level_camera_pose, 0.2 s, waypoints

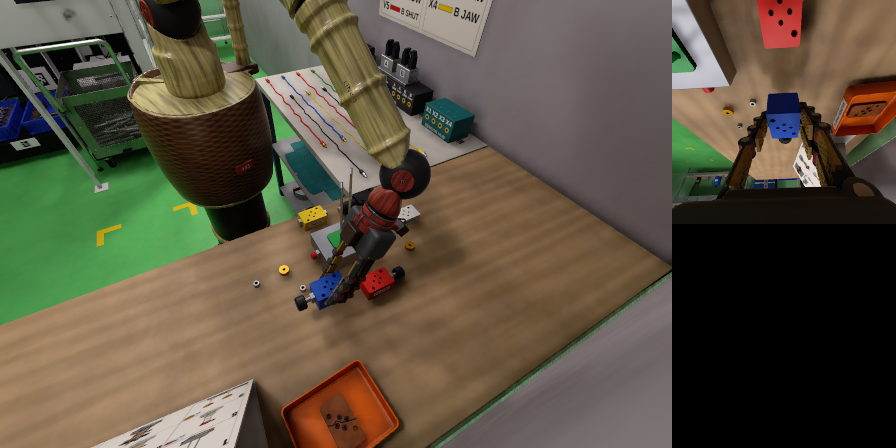R -8 555 328, -43 87 -23, 46 -1 -89, 45. Base. Camera 650, 0 74 67, 100 0 0
R498639332457587477546499411045 B500500500

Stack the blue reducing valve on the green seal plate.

R501613339456587477546499411034 B501500500
